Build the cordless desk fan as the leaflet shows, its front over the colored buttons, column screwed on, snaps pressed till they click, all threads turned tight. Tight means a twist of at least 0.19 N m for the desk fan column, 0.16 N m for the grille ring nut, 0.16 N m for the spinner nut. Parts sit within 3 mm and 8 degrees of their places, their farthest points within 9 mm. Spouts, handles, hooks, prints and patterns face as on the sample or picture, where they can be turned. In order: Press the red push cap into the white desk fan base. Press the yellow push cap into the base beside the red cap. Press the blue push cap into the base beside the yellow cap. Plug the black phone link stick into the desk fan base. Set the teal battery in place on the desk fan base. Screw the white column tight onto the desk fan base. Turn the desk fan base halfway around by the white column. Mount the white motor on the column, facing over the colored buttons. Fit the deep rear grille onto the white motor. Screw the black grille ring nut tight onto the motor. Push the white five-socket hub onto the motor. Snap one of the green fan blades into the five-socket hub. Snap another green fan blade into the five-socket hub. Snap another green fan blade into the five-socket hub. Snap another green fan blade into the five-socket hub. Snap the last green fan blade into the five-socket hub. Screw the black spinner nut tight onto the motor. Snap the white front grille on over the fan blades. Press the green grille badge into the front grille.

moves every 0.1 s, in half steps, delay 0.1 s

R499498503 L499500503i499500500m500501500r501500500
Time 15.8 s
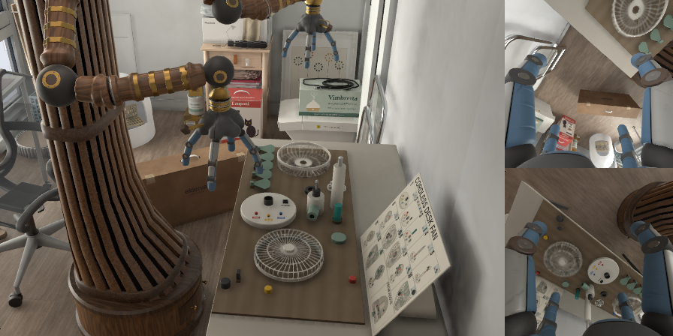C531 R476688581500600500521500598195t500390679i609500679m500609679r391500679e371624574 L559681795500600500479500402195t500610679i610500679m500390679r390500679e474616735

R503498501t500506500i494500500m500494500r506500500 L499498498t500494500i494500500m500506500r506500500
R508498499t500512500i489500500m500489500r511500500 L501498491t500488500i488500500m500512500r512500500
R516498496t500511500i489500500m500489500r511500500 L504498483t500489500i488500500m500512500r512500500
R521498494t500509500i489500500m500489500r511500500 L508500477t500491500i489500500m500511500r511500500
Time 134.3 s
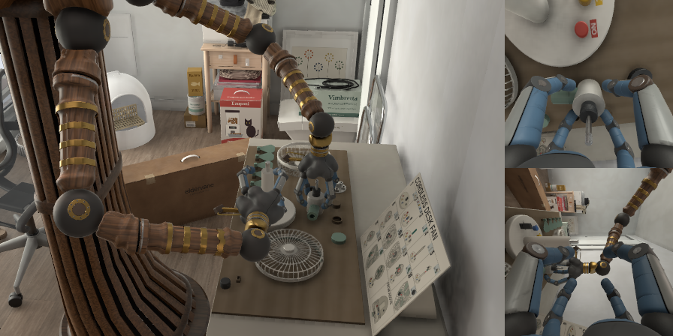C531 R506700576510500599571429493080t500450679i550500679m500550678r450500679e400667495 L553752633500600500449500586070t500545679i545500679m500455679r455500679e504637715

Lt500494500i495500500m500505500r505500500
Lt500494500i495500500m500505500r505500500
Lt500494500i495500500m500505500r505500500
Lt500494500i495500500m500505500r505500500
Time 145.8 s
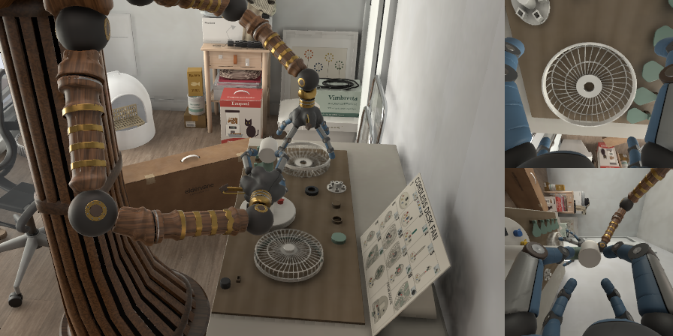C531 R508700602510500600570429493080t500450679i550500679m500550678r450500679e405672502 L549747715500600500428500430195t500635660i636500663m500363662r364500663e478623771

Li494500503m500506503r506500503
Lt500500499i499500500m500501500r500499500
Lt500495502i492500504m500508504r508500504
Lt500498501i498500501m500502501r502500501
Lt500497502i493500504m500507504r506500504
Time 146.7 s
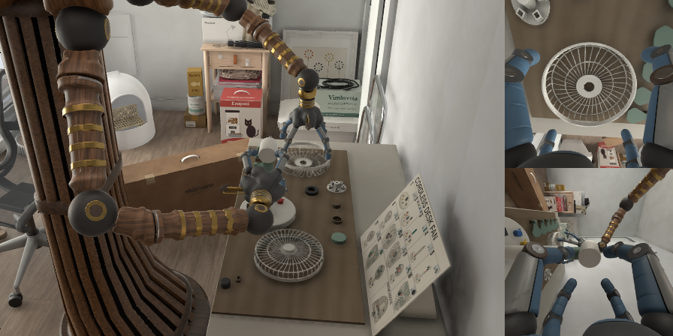C531 R508700602510500600570429493080t500450679i550500679m500550678r450500679e405672502 L549747715500600500428500430195t500627667i625500669m500375668r376500669e478623771

L498516501
L498530499
L498540499
L496538501502500499500
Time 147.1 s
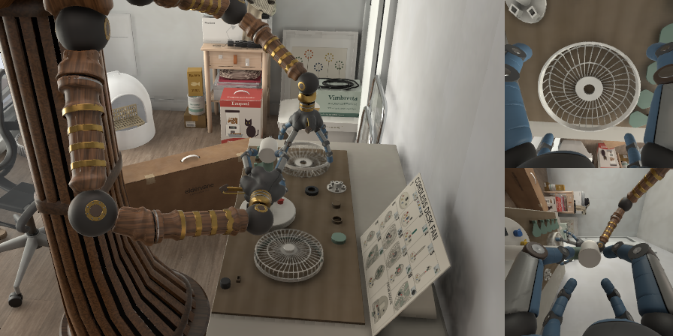C531 R508700602510500600570429493080t500450679i550500679m500550678r450500679e405672502 L549754715500600500428500430195t500629666i629500667m500372666r372500666e478628769

L496524501e508512485
L498510501
hold
L498500499
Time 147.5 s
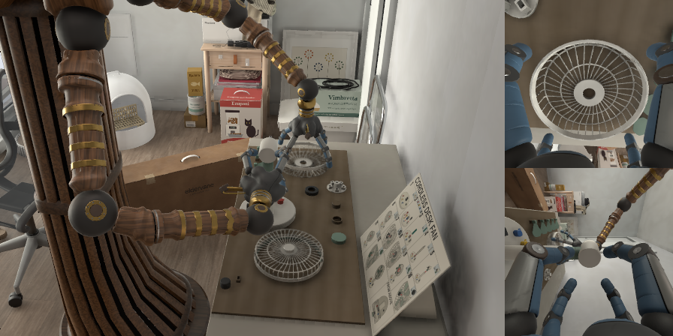C531 R508700602510500600570429493080t500450679i550500679m500550678r450500679e405672502 L549757715500600500428500430195t500629666i629500667m500372666r372500666e479629767

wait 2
Lt500494505i495500504m500505504r505500504
hold
Lt500494504i494500504m500505504r505500504
Lt500496503i493500504m500505503r505500503
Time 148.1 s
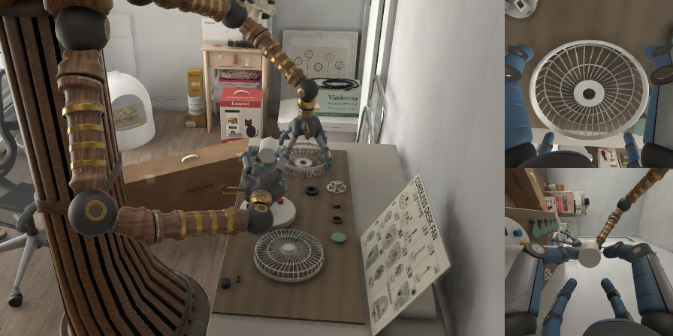C531 R508700602510500600570429493080t500450679i550500679m500550678r450500679e405672502 L549757715500600500428500430195t500624670i625500670m500375669r375500669e479629767

Lt500496503i494500504m500505504r505500504
hold
Lt500497502i496500503m500504503r504500503
Lt500496502i495500503m500506503r506500503
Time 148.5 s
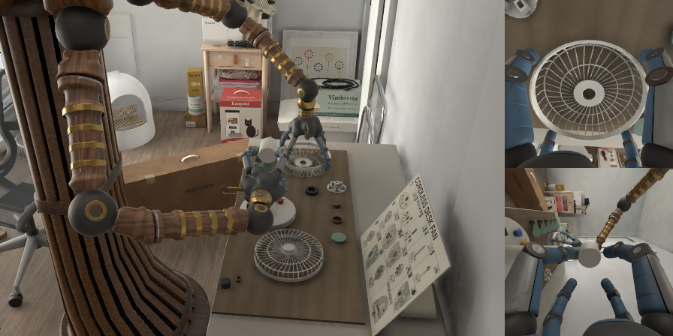C531 R508700602510500600570429493080t500450679i550500679m500550678r450500679e405672502 L549757715500600500428500430195t500619673i618500674m500381673r381500673e479629767

Lt500496502i495500503m500506503r506500503
Lt500497502i495500503m500505503r505500503
Lt500497502i499500500m500499500r499500500
Lt500500501i500500499
Lt500492502i484500505m500515505r515500505
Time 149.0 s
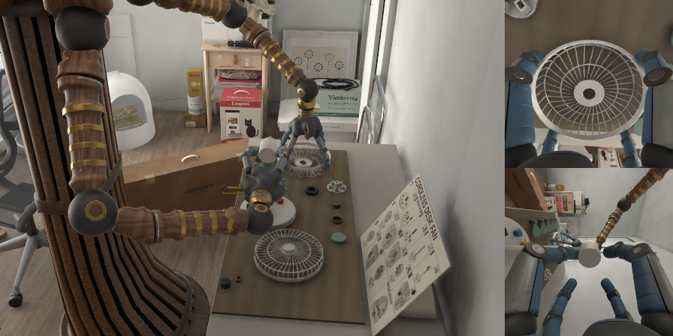C531 R508700602510500600570429493080t500450679i550500679m500550678r450500679e405672502 L549757715500600500428500430195t500616676i615500675m500383675r383500675e479629767

Lt500482505i467500509m500533509r533500509
Lt500473506i454500509m500545509r546500509
Lr545500509
R497498505 L498496501
R499498511 L498488499i455499509
R501498525 L496470499494498502500t500474507
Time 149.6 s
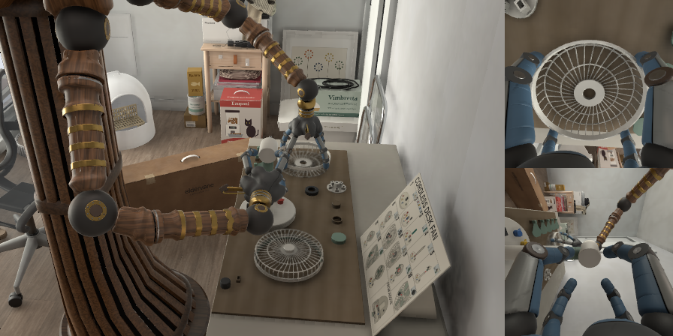C531 R508700603510500600570429493080t500450679i550500679m500550678r450500679e405673502 L549756715500600501428501430195t500613676i612500676m500387676r386500676e479629768

R503498539 L493446498484494502500
R503498553 L485424492468484505500e453484548
R504498565 L471408479451470510500e427500558
R502498560 L457402466438460517500e409526555
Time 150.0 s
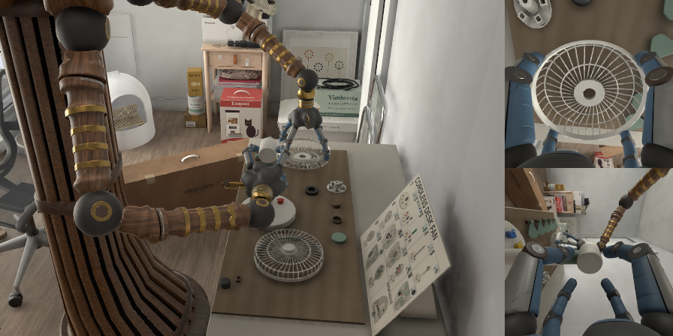C531 R509700612509500600570429493080t500450679i550500679m500550678r450500679e408675506 L547744713498599484435486425195t500614676i612500677m500387676r386500676e468626778

R500498537 L448406454432456525500e401548540
R498498515 L443410443432456532500e407562522
R499500502 L439414432432458538500e412572506
L437420424431462542500e420582489
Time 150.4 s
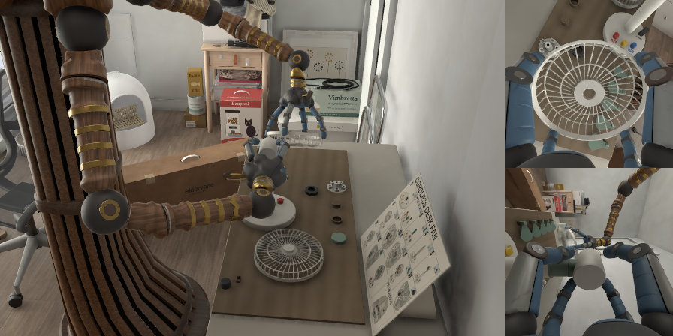C531 R510700620510500600570429493080t500450679i550500679m500550678r450500679e410676508 L536723701493579439468440427195t500613676i612500677m500387676r386500676e447637785

L435426418430468547500e426586475
L436432412431474551500e437590462
L437442403432480554500e444596447
L444456397438486553500e457594435
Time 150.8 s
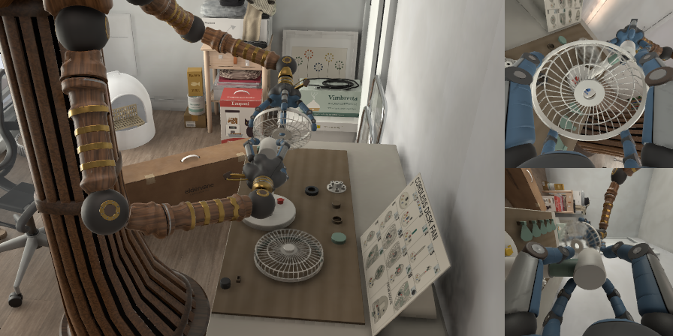C531 R510700620510500600570429493080t500450679i550500679m500550678r450500679e410676508 L522706682491536407509408463195t500613676i612500677m500387676r386500676e431655778

L456470396447492546500i455500508m500541508r545500509e474584430
L470484415461498532500e489562441
L485494448481500514500
L493500477
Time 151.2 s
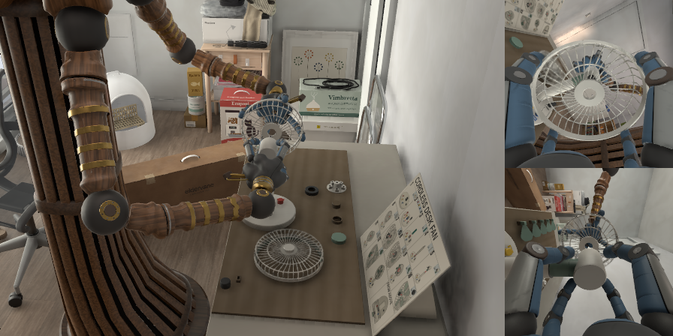C531 R510700619510500600570429493080t500450679i550500679m500550678r450500679e410676508 L514700663491501400538408496195t500613676i612500677m500387676r386500676e427668767

R498498501 L495500491
hold
hold
L498498501
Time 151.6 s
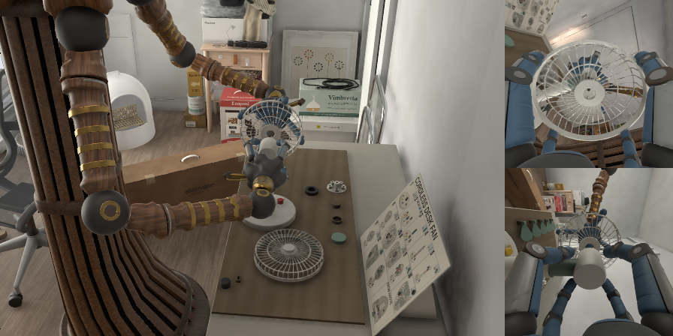C531 R510700620510500600570429493080t500450679i550500679m500550678r450500679e410676508 L514700661491500400538408496195t500613676i612500677m500387676r386500676e427669767

Rt500505500i495500500m500496500r505500500
hold
R498498501t500505500i495500500
Rt500505500i495500500m500496500r505500500
Rt500505500i495500500m500496500r505500500
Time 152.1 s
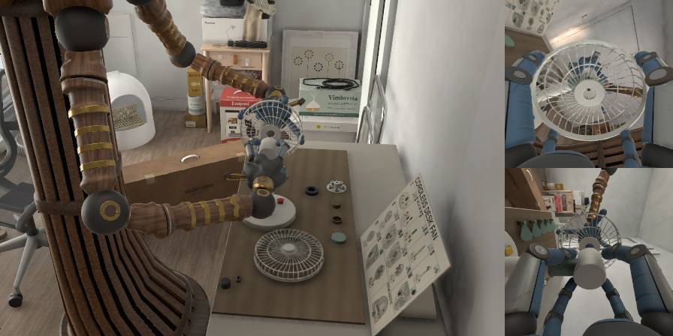C531 R510700620510500600570429493070t500456679i544500679m500546678r455500679e410676508 L514700661491500400538408496195t500613676i612500677m500387676r386500676e427669767

Rt500505500i495500500 Lt499474506i455501508
Rt500505500i495500500m500496500r505500500
Rt500505500i495500500m500496500r505500500
Rt500505500i495500500
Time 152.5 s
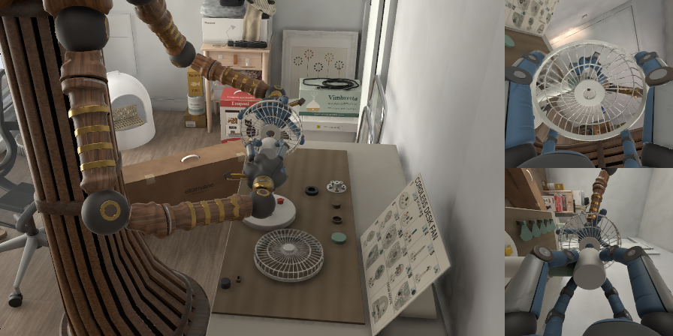C531 R510700620510500600570429493060t500462679i539500679m500542678r460500679e410676508 L514700661491500400538408496195t500613676i612500677m500387676r386500676e427669767

Rt500505500i495500500m500496500r505500500
Rt500499500i500500499m500496501r505500500
R498498499500502500500r500499500
Rt500508497i488500496m500492497r510500496
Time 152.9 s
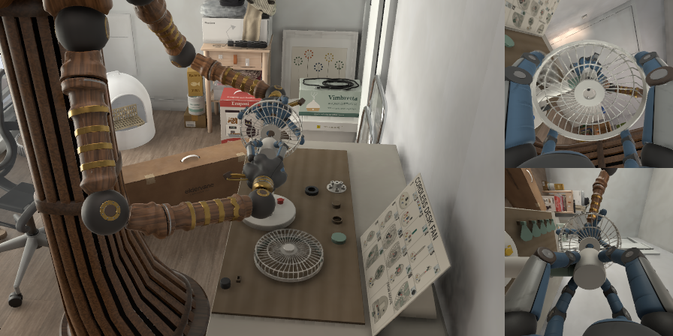C531 R510700620510500599570429493056t500463679i538500679m500538679r463500680e410676508 L514700661491500400538408496195t500613676i612500677m500387676r386500676e427669767

Rt500523490i469500486m500474487r527500486
Rt500533482i455500473m500459474r543500473
Rt500534479i452499469m500455470r547500469 L498498492
Rt500534480m500456471r546499470 L498498480500502500500
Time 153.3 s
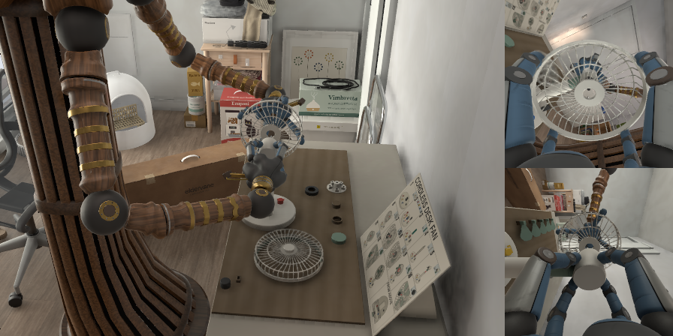C531 R510700620510500599570429493050t500467678i535501678m500536678r465500678e410677508 L514700661491500400538408496195t500613676i612500677m500387676r386500676e427669766

Ri454499470 L497500461500504500500
L495500445t499474507m499540508r546500509
Rm501456472 L492498444
L491498455
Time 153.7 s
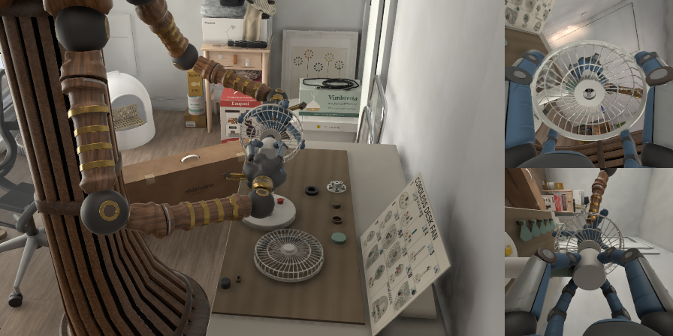C531 R510700620510500599570429493050t500467678i535501678m500536678r465500678e410677508 L514700651489500401538408495195t500613676i612500677m500387676r386500676e430671763

L496498470500500500500
L498498484
L497498490
hold
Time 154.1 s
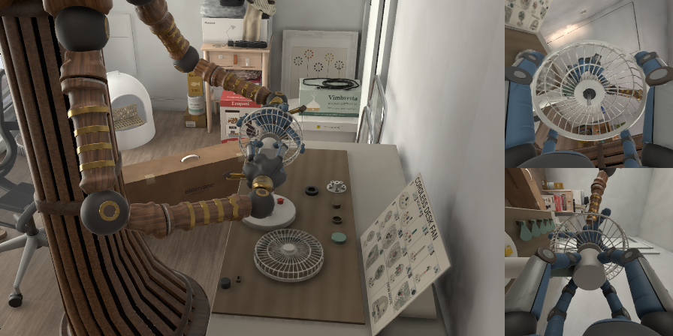C531 R510700620510500599570429493050t500467678i535501678m500536678r465500678e410677508 L513700647489500401538408495195t500614676i612500677m500387676r386500676e431672761

hold
hold
Rt500532482i455498472m501457473r544499472 L496498487t499469507i448502508m499546508r553501508e510498499
R500498500t500531482i456498473m501458474r543499473 L495498474t499468507i446502508m499548508r555501508
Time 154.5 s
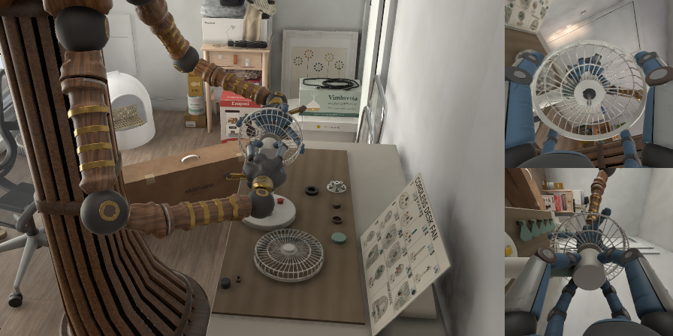C531 R510700620510500599570429493050t500467678i535501678m500536678r465500678e410677508 L513700645489500401538408496195t500614676i612501677m500387676r386500676e431672761

R500498506t500530483i457498474m501459475r542499474 L494498473t499468507
R500500515m501460476r541500475 L495498474t499468507
R500500523i458498475 L494498473
R500500529i458500474 L493498467i446500508m501552508r553499509
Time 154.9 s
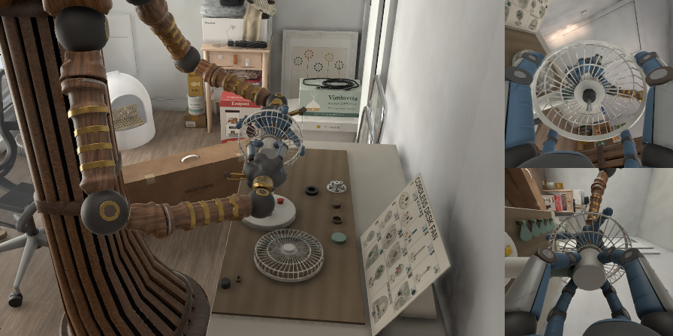C531 R510700620510500599570429493050t500467678i535500678m500536677r465500678e410677508 L513700642489501401538408495195t500613676i612500677m499387676r386501676e432672761

R501500533i458500475m500461477 L492498465
R502500535e517502508 L492498463
Re517502508 L489498462
R499500532t500529484i459499476r540500476 L488500464
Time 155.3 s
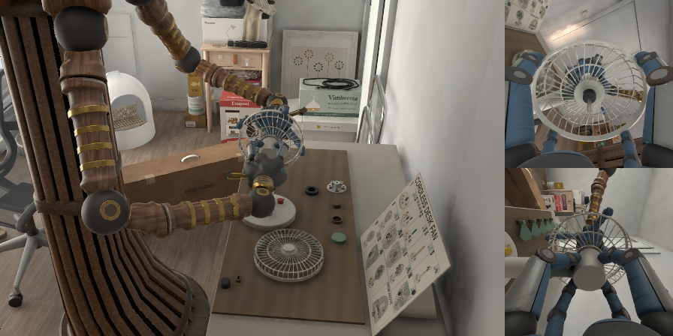C531 R510700620510500599570429493050t500467678i535501678m500536677r465500677e411676507 L513700642489501401539408495195t500613676i612500677m499387676r386500676e433672760

R496500522 L490500478
R497500511 L492498492
R499498502 L496498499
R498498499 L496498507
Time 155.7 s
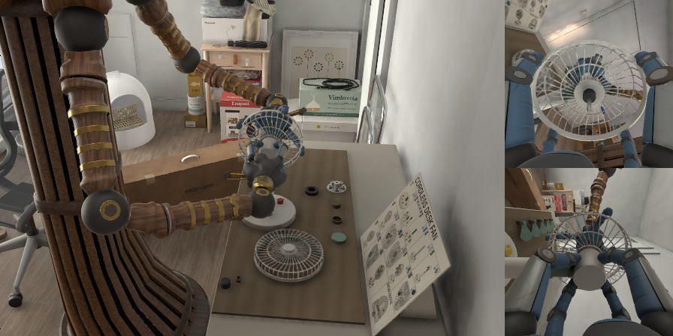C531 R510700620510500600570429493050t500467678i535501678m500536677r465500678e410676508 L513700643489500401539408495195t500613676i612501677m500387676r386500676e432672760

L496498509
hold
R499498496
hold
L500498506t500476506i459499508m499539508r539500508
L499498502t500492503i487500505m500513505r513500505
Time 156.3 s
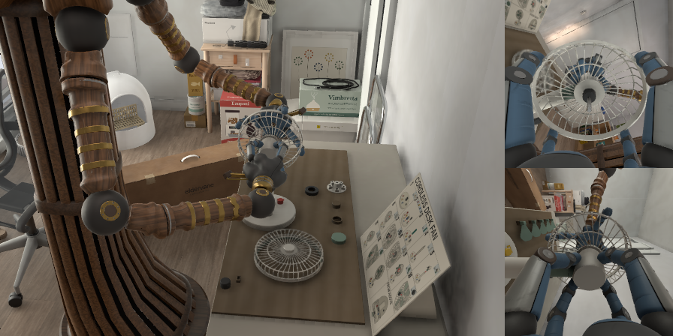C531 R510700620510500600570429493050t500467678i535501678m500536678r465500678e410676508 L513700643489500401538408495195t500615675i615501676m500385676r384500675e432673760

L498498501t500501500i501500500m500499500r499500500
L498498501t500501500i501500499m500499499r499500499
Lt500501500i501500499m500499499r499500499
L498498507t500502500i501500499m500499499r499500499
L500498516t500506496i505500496m500495496r494500496
L502498535t500511492i513500491m500487491r488500492
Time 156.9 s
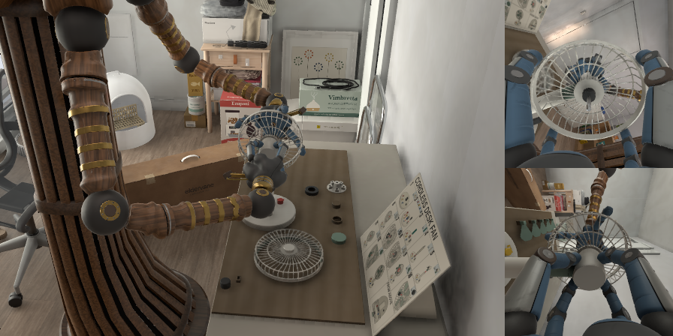C531 R510700620510500599570429493050t500467678i535501678m499536678r465500678e410676508 L513700644489500401538408496195t500618675i617501674m500383674r383500674e431672761

L504498551t500512490i516500489m500484490r484500490
L506500565t500508494i510500493m500489493r489500493e498482521
L506500571i503500498m500496497r496500497
L504498557t500501500m500501501r502500501
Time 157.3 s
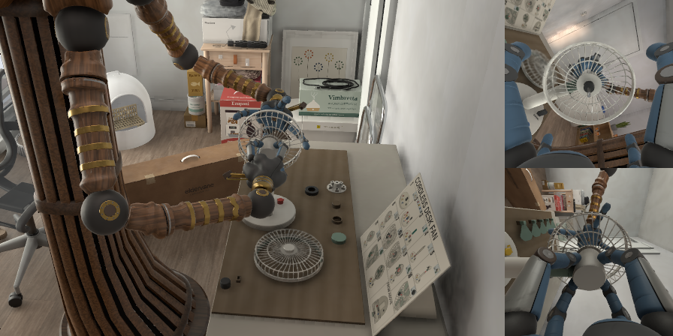C531 R510700620510500599570429493050t500467678i535501678m499536678r465500678e410676508 L514700658489500401538408496195t500630666i630501665m500370665r369500665e429669765

L502498537t500499500m500502501
L500498516
hold
hold
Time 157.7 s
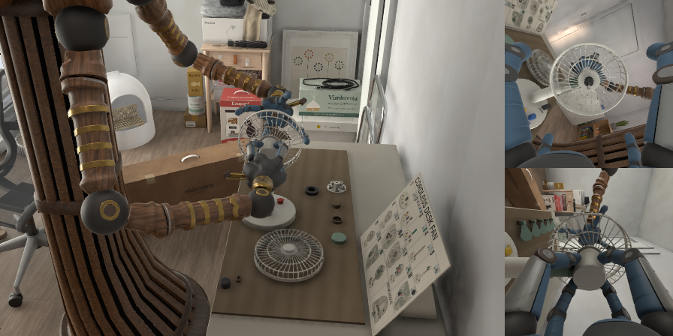C531 R510700620510500599570429493050t500467678i535501678m499536678r465500678e410676508 L515700663489500401538408496195t500629666i629501666m500372666r371500666e429668767

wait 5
Lt500499501i499499501m500500501r501500500
Lt500495505i494499505m500505504r505500504
Lt500488509i488500509m500512508r512500508
Lt500483511i483500511m500517511r516500511
Lt500486508i485500509m500514509r515500509
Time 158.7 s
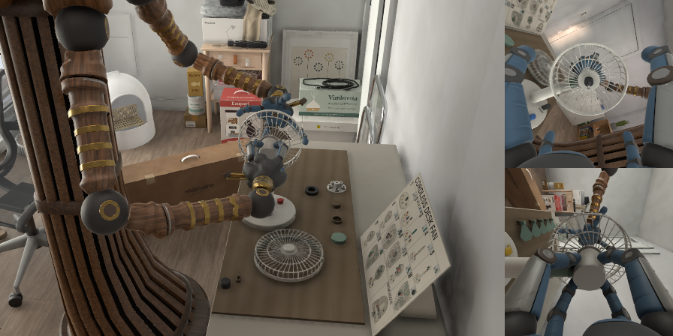C531 R510700620510500599570429493050t500467678i535501678m499536678r465500678e410676508 L515700663489500401538408496195t500618674i619500674m500381673r381500673e429668766

Lt500492505
hold
Lm500502501
hold
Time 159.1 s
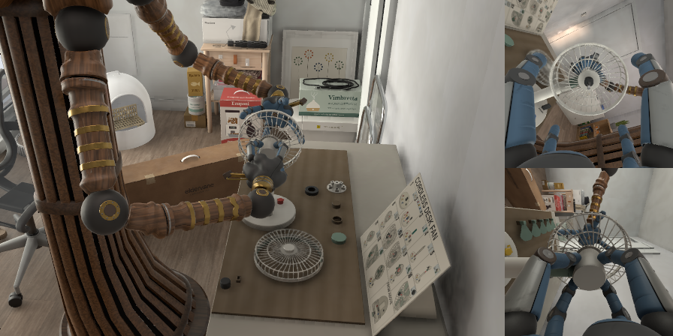C531 R510700620510500599570429493050t500467678i535501678m499536678r465500678e410676508 L515700663489500401538408496195t500610679i610500679m500390679r390500678e429668766

L500502500502500499500t500494499i494500500m500506500r507500500
L507504504506500498500t500489499i489500500m500512500r512500500
L520512513514500492500t500489500i488500500m500512500r512500500
L536524523528502482500t500491500i489500500m500511500r512500500
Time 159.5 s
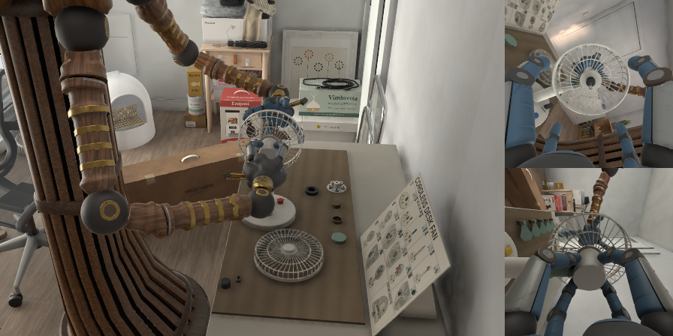C531 R510700620510500599570429493050t500467678i535501678m499536678r465500678e410676508 L517701664489505401536407491179t500600679i599500679m500401679r401500679e431666768

L547536528541504470500t500494500i489500500m500511500r512500500
L555544526551506461500t500494500i489500500m500511500r512500500e569432537
L557550517558510457500t500494500i489500500m500511500r512500500
L557552509563516457500t500493500i489500500m500511500r512500500
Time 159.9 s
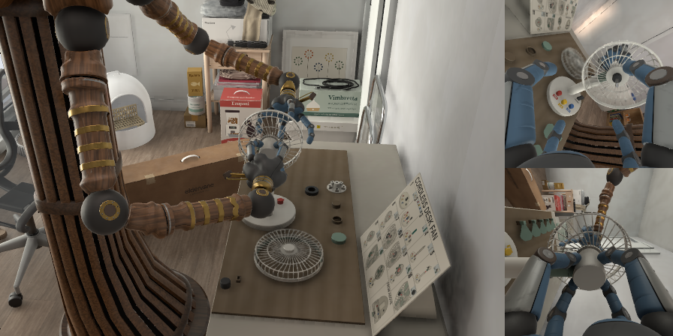C531 R510700620510500599570429493050t500467678i535501678m499536678r465500678e410676508 L531714670490548413505413451156t500590679i585500679m500415679r417500679e445653775

L553554497564518461500t500492500i489500500m500511500r512500500
L551556490565520465500t500492500i489500500m500511500r512500500
L549558482564524469500t500491500i489500500m500512500r512500500e621424464
L547560474565526473500t500491500i488500500m500512500r512500500e612462433
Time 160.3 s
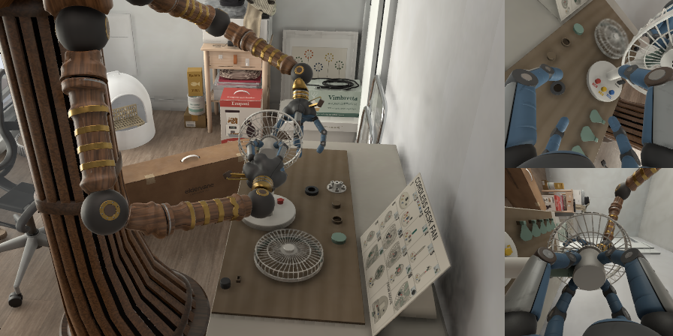C531 R510700620510500599570429493050t500467678i535501678m499536678r465500678e410676508 L541727670493581441479441422135t500581679i573500679m500427679r429500679e468636772

L545564469565524480500t500491500i488500500m500512500r512500500e599502408
L542568465564518484500t500491500i488500500m500512500r512500500e588528386
L533570468559512489500t500490500i488500500m500512500r512500500e576532379
L520572474550506492500t500488500i488500500m500512500r512500500
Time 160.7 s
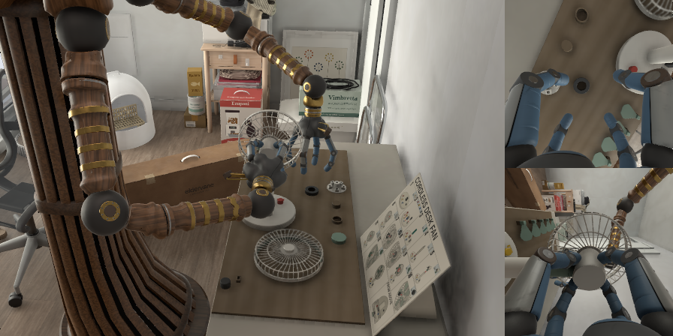C531 R510700620510500599570429493050t500467678i535501678m499536678r465500678e410676507 L551742664498599483461484409109t500570679i559500679m500441679r443500679e487639750

L508562485536500494500t500488500i487500500m500513500r512500500
L498542494520498497500t500488500i487500500m500513500r512500500
L494522500t500488500i489500500m500511500r505500500
L494510502t500488500i494500500m500506500r505500500
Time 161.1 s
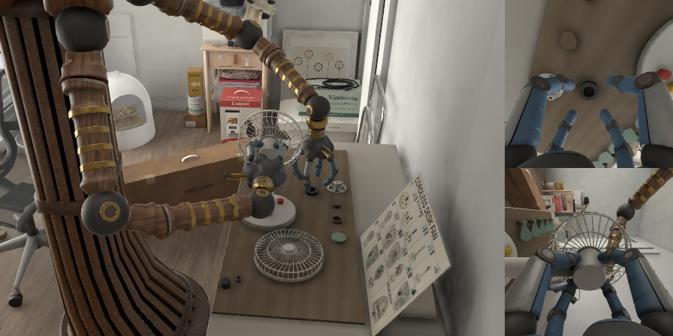C531 R510700620510500599570429493050t500467678i535501678m499536678r465500678e410676508 L553752663500600500460500408076t500553679i543500679m500457679r456500679e493641738

Lt500488500i496500500m500504500r503500500
Lt500498499i495500498m500505498r505500499
L498498501t500490496i482500493m500518493r518500493
Lt500496500i499500500m499500500r501500500
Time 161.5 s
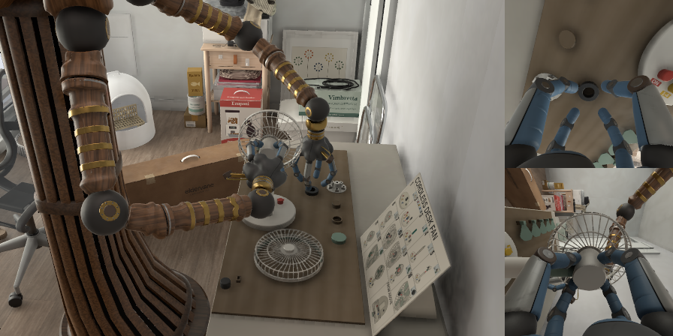C531 R510700620510500599570429493050t500467678i535501678m499536678r465500678e410676508 L553752663500600500460500408062t500545678i537500677m500464677r463500677e493642738

Lt500494499i494500498m500506498r506500498
L499498502t500504502i509500503m500491503r491500503
Lt500501500i504500501m500496501r496500501
Rm501461478r540500476 Lt500500501i507500502m500493502r494500502
